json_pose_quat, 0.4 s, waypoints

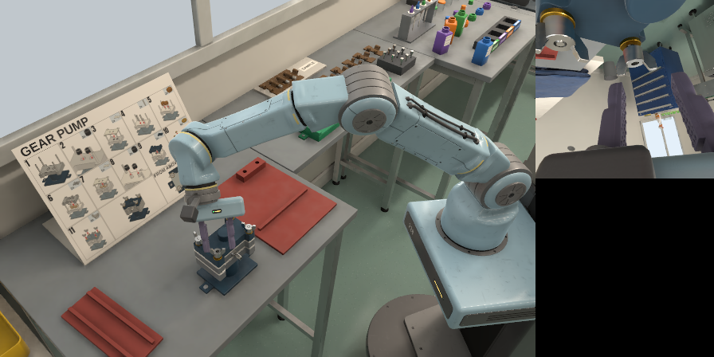R 684 92 160, -5 58 -81, -100 -1 6, 38. Base. Camera 641 688 884, -9 -73 -68, -99 12 0
{"arm": {"position": [0.684, 0.092, 0.160], "rotation": [0.195, -0.672, 0.674, 0.236], "gripper": 0.038}, "base": [0.000, 0.000, 0.000]}

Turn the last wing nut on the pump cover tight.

{"arm": {"position": [0.679, 0.099, 0.160], "rotation": [0.112, -0.661, 0.730, 0.136]}}
